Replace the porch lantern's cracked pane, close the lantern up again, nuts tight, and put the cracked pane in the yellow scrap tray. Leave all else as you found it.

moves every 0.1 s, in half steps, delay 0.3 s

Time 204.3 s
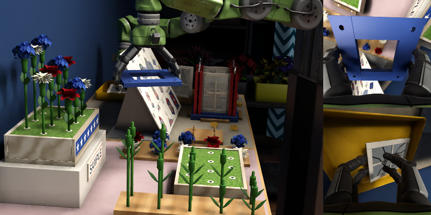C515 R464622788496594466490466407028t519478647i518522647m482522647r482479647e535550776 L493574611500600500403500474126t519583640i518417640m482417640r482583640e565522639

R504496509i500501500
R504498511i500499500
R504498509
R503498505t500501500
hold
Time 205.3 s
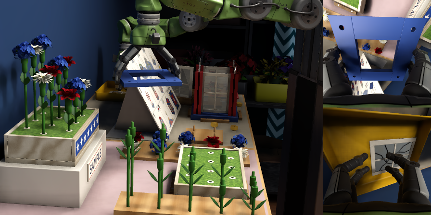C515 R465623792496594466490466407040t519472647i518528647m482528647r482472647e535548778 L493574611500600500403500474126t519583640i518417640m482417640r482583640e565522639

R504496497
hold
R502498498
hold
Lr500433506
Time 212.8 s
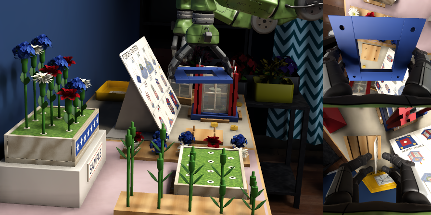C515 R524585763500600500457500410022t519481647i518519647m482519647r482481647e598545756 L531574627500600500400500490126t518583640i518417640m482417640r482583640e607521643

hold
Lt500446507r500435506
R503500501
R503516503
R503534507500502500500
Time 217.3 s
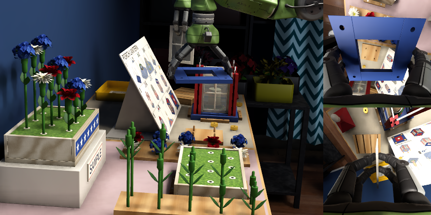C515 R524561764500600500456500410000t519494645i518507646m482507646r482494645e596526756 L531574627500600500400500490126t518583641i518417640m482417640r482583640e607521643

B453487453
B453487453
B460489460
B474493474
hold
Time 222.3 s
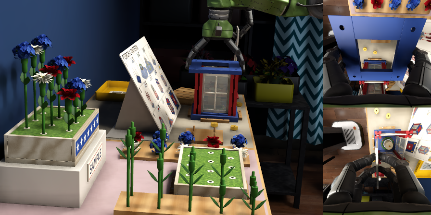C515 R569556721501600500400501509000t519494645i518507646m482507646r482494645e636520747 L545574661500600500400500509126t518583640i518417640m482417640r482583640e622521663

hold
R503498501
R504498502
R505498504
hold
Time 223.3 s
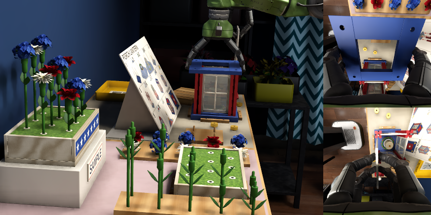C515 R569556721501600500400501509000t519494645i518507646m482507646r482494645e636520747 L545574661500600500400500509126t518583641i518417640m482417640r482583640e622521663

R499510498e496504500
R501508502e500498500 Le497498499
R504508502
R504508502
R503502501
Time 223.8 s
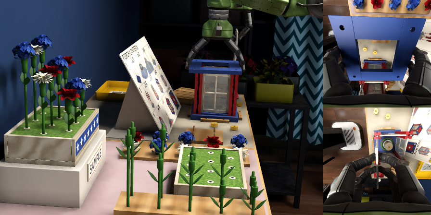C515 R568558721501600499400501508000t519494645i518507646m482507646r482494645e636522747 L545574661500600500400500509126t518583641i518417640m482417640r482583640e622521663

hold
hold
hold
R504510502e498500501 Le496502500
R504522502e500510500
R504534502e501518502
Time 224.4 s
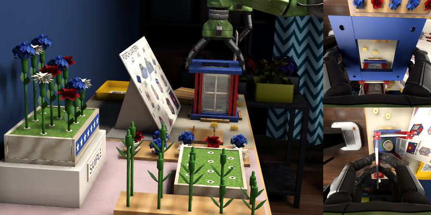C515 R568559720500600499400500508000t519494645i518507646m482507646r482494645e636522747 L545574661500600500400500509126t518583640i518417640m482417640r482583640e622521663

R501542502e501524502 Le496500500
R501552502
R503558501
R504560502
R504560502
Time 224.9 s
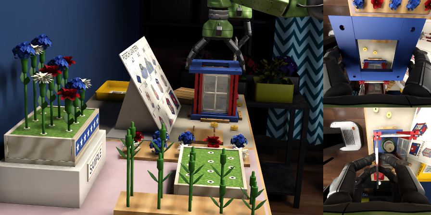C515 R568568721501600499400501509000t519494645i518507646m482507646r482494645e637528747 L545574661500600500400500509126t518583640i518417640m482417640r482583640e622522663

R504560502
R503558501
R503550501
R503542501
R503532501
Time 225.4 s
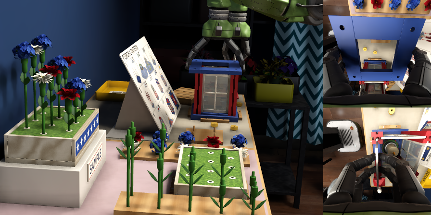C515 R568585721501600500400501509000t519494645i518507646m482507646r482494645e639538748 L545574661500600500400500509126t518583641i518417640m482417640r482583640e622522663

R503520501
R504510502
hold
hold
hold
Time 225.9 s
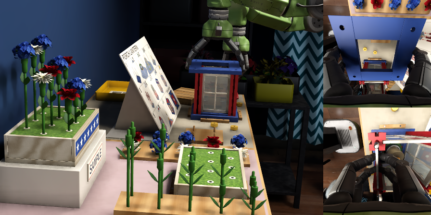C515 R568594720501600499400501509000t519494645i518507646m482507646r482494645e640542748 L545574661500600500400500509126t518583640i518417640m482417640r482583640e622522663

hold
hold
Rt500527483i500458467m500458467r500540468
Rt500510495i500483492m500483492r500516492
Rt500499500i500500501m500500501r500500501
Rt500499500i500501500m500501500r500499500
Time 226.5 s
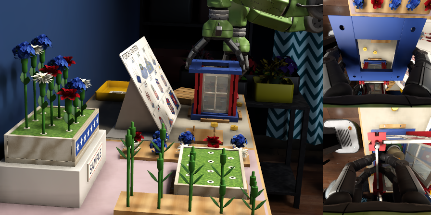C515 R568594721500600499400500508000t519494645i518507646m482507646r482494645e640542748 L545574661500600500400500509126t518583640i518417640m482417640r482583640e622522663

Rt500499499i500501499m500501499r500499499
R501498502t500499499i500501499m500501499r500499499
R501482502t500495500i500505500m500506500r500494500
R501462502500498500500t500486501i500513500m500513500r500486500
R504444502i500513500m500513500
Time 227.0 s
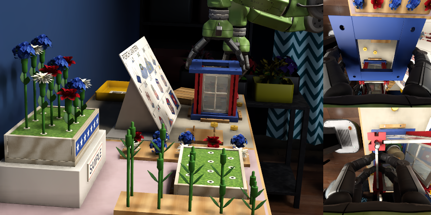C515 R568594721500600499400500509002t519491646i518510646m482510646r482491646e640542748 L545574661500600500400500509126t518583640i518417640m482417640r482583640e622522663

R504432502i500509500m500508500r500491500
R502424508500494500500
R504424518500484500500
R506448548500456500500
R507478576500428500500
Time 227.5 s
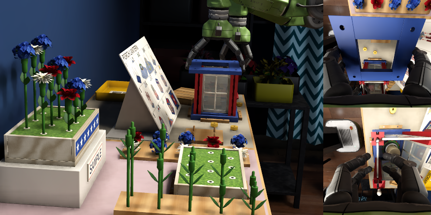C515 R568581721500600499400500507029t519477646i518523646m482522646r482478646e639535748 L545574661500600500400500509126t518583641i518417640m482417640r482583640e622522663

R509496591500416500500
R510500593502414499500e521476534 L504496507e497502499
R510502593502412499500e517484532 L506496522
R509502591500412500500e511502529 L507498542
R510502588500412500500e508510528 L512502570498500501500e507504526
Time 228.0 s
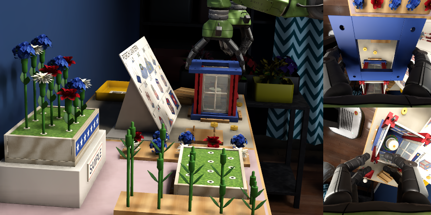C515 R569572735500600499408499461030t519477646i518523646m482522646r482477646e642530754 L545574661500600500400500509126t518583640i518417640m482417640r482583640e622522663

R510500588502412499500e507506526 L513498590e508502535
R509500591503414501500e504504526 L516498603e505502539
R511502590501414502500e504502526 L517500607e502504541
R509500584501418502500e500500523 L517500607e500502542
R508500575502426499500e496500521 L517498607499500503500e497498544
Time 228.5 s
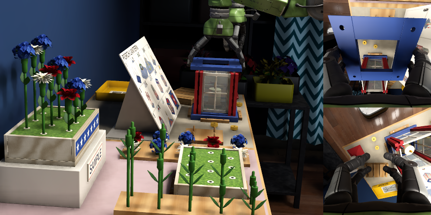C515 R572573762501600499473499404030t519477646i518523646m482522646r482477646e647529763 L547574678499600499400499509126t518583640i518417640m482417640r482583640e624523671

R506500555502444499500e493500516 L516498605e495498545
R505500535502464499500e498498508 L515500604
R504500514503482501500e498500504 L514500599e492498526
L514502588500502500500
R503496498 L511512556
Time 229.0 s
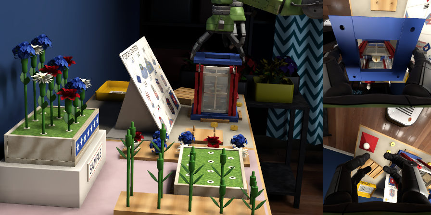C515 R573573780501600499533499406030t519477646i518523646m482522646r482477646e647529768 L551575705498600498400498509126t518583641i518417640m482417640r482583640e624523680

L507520526501500502500
L504516507
hold
hold
hold
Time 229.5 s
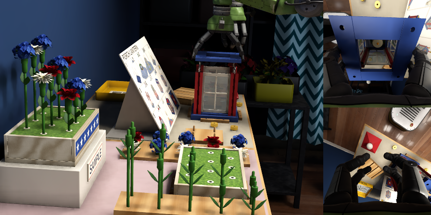C515 R574573783501600500540500408030t519477646i518523646m482522646r482477646e647529769 L553578724498600497400498509126t518583641i518417640m482417640r482583640e623524689

L501498497
hold
hold
hold
R502498496 L502498496
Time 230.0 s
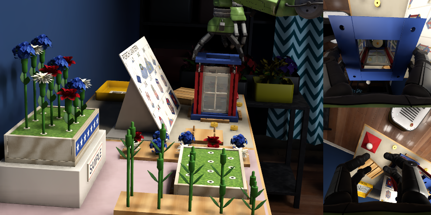C515 R574573782501600500540500408030t519477646i518523646m482522646r482477646e647529769 L553578724498600498400498509126t518583640i518417640m482417640r482583640e623524689

R501498494 L504498495t500445507r499438507
hold
hold
hold
L499502498
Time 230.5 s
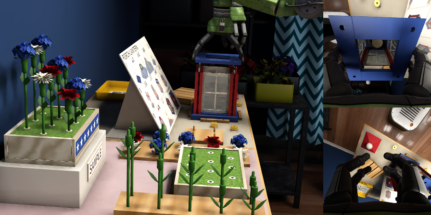C515 R573573782501600500540500408030t519477646i518523646m482522646r482477646e647529768 L553578724498600498400498509126t518583640i518417640m482417640r482583640e623524689

L499506498498500501500
L501510497
L502512499
L502514499
L502514499
L503514498
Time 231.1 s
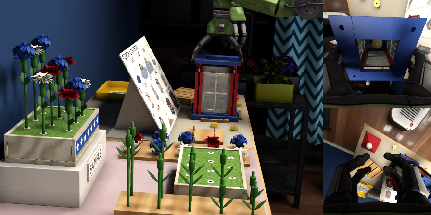C515 R573573782501600500540500408030t519477646i518523646m482522646r482477646e647529768 L553580724497600497400498509126t519583640i518417640m482417640r482583640e623525689

L503512498
L503508498
hold
hold
hold
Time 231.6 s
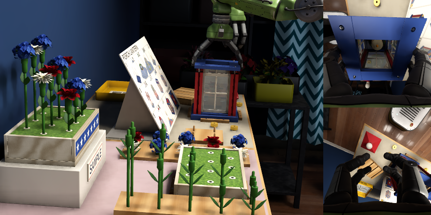C515 R573573782501600500540500408030t519477646i518523646m482522646r482477646e647529768 L553585724497600497400498509126t519583640i518417640m482417640r482583640e623527689

hold
hold
L502502499
L502506499502500499500
L503506498
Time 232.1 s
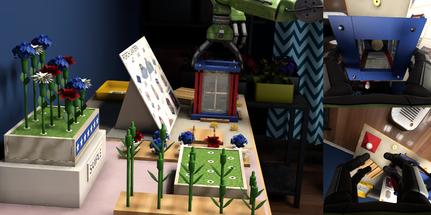C515 R573573782501600500540500408030t519477646i518523646m482522646r482477646e647529768 L553585724497600497400498509126t519583640i518417640m482417640r482583640e623527689

L503506498
L503504498
hold
hold
hold
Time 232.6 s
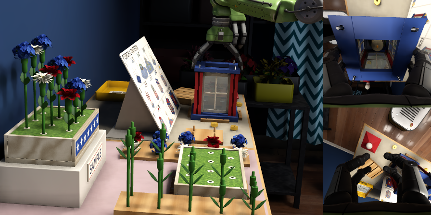C515 R573573782501600500540500408030t519477646i518523646m482522646r482477646e647529768 L553587724498600498400498509126t519583640i518417640m482417640r482583640e623528689

L502500499t500458509i500555509m500554509r500453509
Lt500486505i500518507m500518507r500485506
Lt500501500i500499500m500499500r500501500
Lt500501499i500499499m500499499r500501499
Lt500501499i500499499m500499499r500501499
Lt500501499i500499499m500499499r500501499
Lt500506496i500495497m500495497r500505497
Lt500508494i500492495m500492495r500508495
Lt500506496i500494496m500493496r500506496
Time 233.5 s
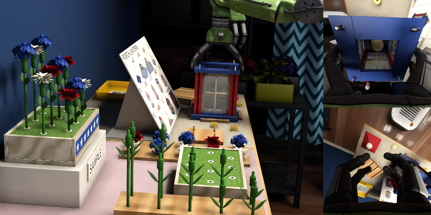C515 R573573782501600500540500408030t519477646i518523646m482522646r482477646e647529768 L553587724498600498400498509126t519586638i518413638m482413638r482587638e623528689

Lt500502499i500498499m500497499r500502499
L502496499t500499501i500501501m500501501r500499501
R504502495 L502488499
R505504492 L503476498
R505508490 L503466498
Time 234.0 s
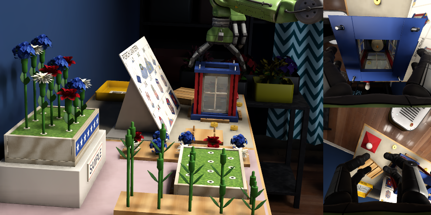C515 R573573782501600500540500408030t519477646i518523646m482522646r482477646e647529768 L553587724498600498400498509126t519593634i518407634m482406634r482593634e623528689

R507510489499500498500 L502458496t500498502i500502501m500502501r500499501
R509512485 L502458496t500492506i500507505m500507505r500493505
R511514484 L503460493t500489508i500511507m500511507r500490507
R510518482502500499500 L507468477500504500500t500488508i500513509m500513509r500488508
R511520479 L512478458498508501500t500489507i500512508m500512508r500487508
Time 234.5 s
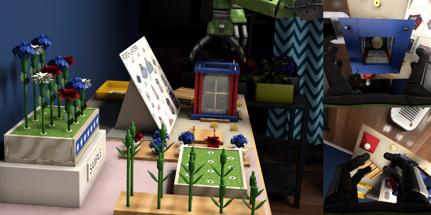C515 R574575780501600500540500408030t519477646i518523646m482522646r482477646e648530768 L553579724498600498400498509126t519591636i518409636m482408635r482592635e623525689

R511522477502500499500 L515490444498508501500t500491504i500512505m500511505r500487505
R513522475 L515496437497510499500t500492502i500514503m500513503r500487503
R514522473501500497500 L515498437497510499500t500494501i500512501m500512501r500489501
R512524474 L516500438497510499500t500496500i500511500m500511500r500489500
R513526475 L516500438497510499500t500496500i500511500m500512500r500488500
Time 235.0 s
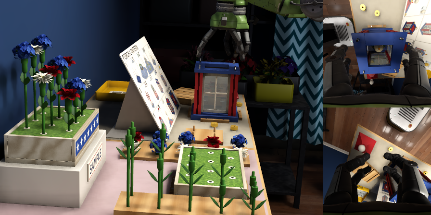C515 R577581775502600501540500408030t519477646i518523646m482522646r482477646e650534766 L555573714497600498401497514126t519574646i518427646m482426646r482573646e626523685

R513524475502500499500 L514500439497510499500t500494500i500511500m500512500r500488500
R513524475 L514498439497510499500t500490500i500511500m500512500r500488500
R513524475 L516498438497510499500t500490500i500511500m500512500r500488500
R514526477499500498500 L516500438497510499500t500490500i500511500m500512500r500488500
R511524477501500497500 L515502441497510499500t500491500i500511500m500512500r500488500
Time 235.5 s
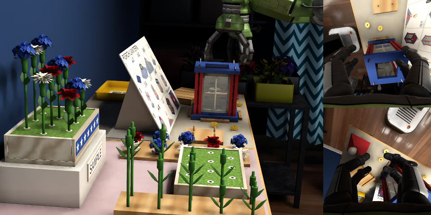C515 R580588768504600502540500408030t519477646i518523646m482522646r482477646e653538764 L558573698497600496403498524103t519564647i518445647m482445647r482555647e633524677

R512526478 L514508442497510499500t500491500i500511500m500512500r500488500
R511528479 L513518445497512499500t500491500i500512500m500512500r500488500
R510532482 L514534454497514499500t500490500i500512500m500512500r500488500
R509532485499500498500 L510544466497514499500t500490500i500512500m500512500r500488500
R507532489 L507554481497512499500t500490500i500507500m500505500r500495500
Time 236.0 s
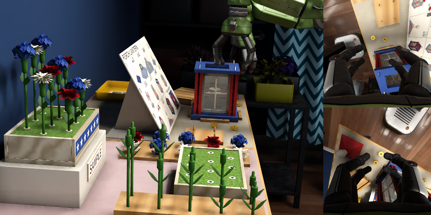C515 R583596762506600503540500408030t519477646i518523646m482522646r482477646e656542762 L562575680496600495406499535068t519547647i518463647m482464647r482535647e640526670

R505534492 L504558491499510498500t500488500i500506500m500505500r500495500
R504534495 L503562498500510500500t500488500i500504500m500503500r500497500
R505534497 L503560501500508500500t500494500i500502500m500502500r500498500
R503534498 L503560501500506500500t500489497i500518495m500518495r500482495
R502532499 L503560501498506501500t500497500i500501500m500501500r500499500
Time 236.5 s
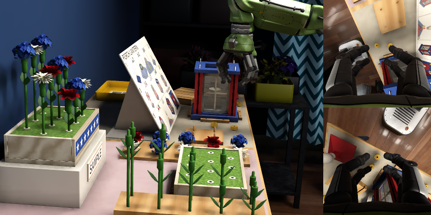C515 R584606759507600502540499408030t519477646i518523646m482522646r482477646e657547762 L563590675497600494411500545039t519530647i518475647m482475647r482525647e642532668

R502528499 L503560501t500491498i500510497m500510497r500491497
R503526501 L503558501501502502500t500500501i500492502m500492502r500508502
R503524501 L502556499501502502500i500494501
R502518499 L502552499t500503501m500493502
R502514499 L502542499
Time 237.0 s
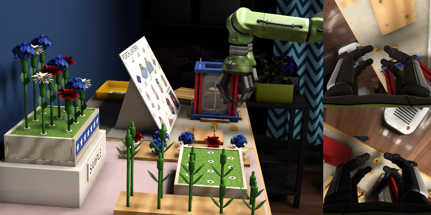C515 R584613758507600502540499408030t519477646i518523646m482522646r482477646e657549762 L563605675497600493413501549020t518521646i518484645m482484645r482516645e642538668

R502512499 L503534501
R503510501502500499500 L501524502
R503506501 L503514501
L502506499
hold
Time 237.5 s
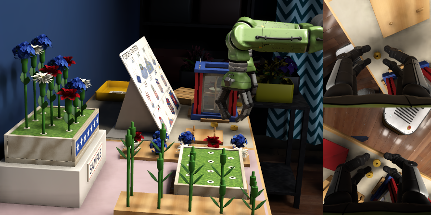C515 R584618758507600502540499408030t519477646i518523646m482522646r482477646e657551762 L564618675497600494413500550029t519523646i518477646m482477647r482523646e641543668

hold
hold
L503498501
hold
R501500502
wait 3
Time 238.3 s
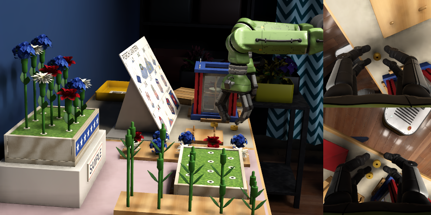C515 R584619758507600503540500408030t519477646i518523646m482522646r482477646e657551762 L563619675496600494413500550029t518523646i518477646m482477647r482523646e641544669

R501514502499500503500 L503516501
R502530503 L504532502
R504534502 L502534503
R503528501t500502500i500498500m500498500r500502500 L501526502t500497500i500502500m500503500r500497500
R503516501t500504500i500496500m500496500r500504500 L502516499t500495500i500505500m500505500r500495500
hold
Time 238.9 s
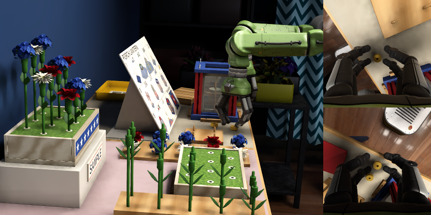C515 R584622759507600503540500408030t519477646i518523646m482522646r482477646e657553762 L564623675497600494413500550030t518523646i518477646m482477647r482523646e641545669

Rt500504500i500496500m500496500r500504500 Lt500495500i500505500m500505500r500495500
R500500500t500504500i500496500m500496500r500504500 Lt500499500i500501500m500501500r500499500
Rt500504500i500496500m500496500 Lt500497499i500504498m500506498r500494498
R500496500t499500500i500499500m500498500r500501500 L501498502t500496498i500506497m500508497r500492497
R501482502t500502499i500495498m500494498r500506498 L503484501t500495498i500507498m500510497r500490497
